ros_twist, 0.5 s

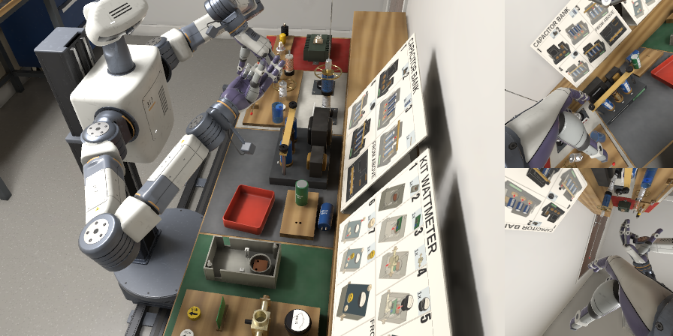R 502 -109 421, 52 33 79, 16 87 -47, 96, tips 15 -12 123, 24 105 124, 6 106 125, -10 40 66, -22 39 60. L 421 109 248, 0 0 -100, -98 21 0, 96, tips 15 12 123, 24 -105 124, 6 -106 125, -10 -40 66, -21 -39 60. Base. Camera 673 -1024 986, -18 70 -69, 98 19 -7

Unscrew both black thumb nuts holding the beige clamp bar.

right_twist: {linear: {x: 0.163, y: -0.060, z: -0.101}, angular: {x: 1.67, y: 1.77, z: -0.10}}
right_gripper: {position: 0.096}
right_thumb: {thumb_x: 0.000, thumb_y: 0.000, thumb_z: 0.000}
right_index: {index_x: 0.000, index_y: 0.000, index_z: 0.000}
right_middle: {middle_x: 0.000, middle_y: 0.000, middle_z: 0.000}
right_ring: {ring_x: 0.000, ring_y: 0.000, ring_z: 0.000}
right_little: {little_x: 0.000, little_y: 0.000, little_z: 0.000}
left_twist: {linear: {x: 0.000, y: 0.000, z: 0.000}, angular: {x: 0.00, y: 0.00, z: 0.00}}
left_gripper: {position: 0.096}
left_thumb: {thumb_x: 0.000, thumb_y: 0.000, thumb_z: 0.000}
left_index: {index_x: 0.000, index_y: 0.000, index_z: 0.000}
left_middle: {middle_x: 0.000, middle_y: 0.000, middle_z: 0.000}
left_ring: {ring_x: 0.000, ring_y: 0.000, ring_z: 0.000}
left_little: {little_x: 0.000, little_y: 0.000, little_z: 0.000}
cmd_vel: {linear: {x: 0.000, y: 0.000}, angular: {z: 0.000}}
